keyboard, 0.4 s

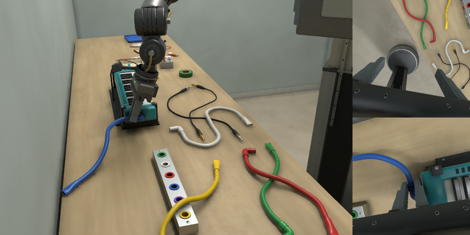R -140 449 948, -33 94 -8, -24 -1 97, 15. L 325 149 783, 0 100 0, -85 0 52, 110. Camera 512, -1 43 90, 100 2 0

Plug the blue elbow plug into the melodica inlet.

R> a2 w9 i1 x15
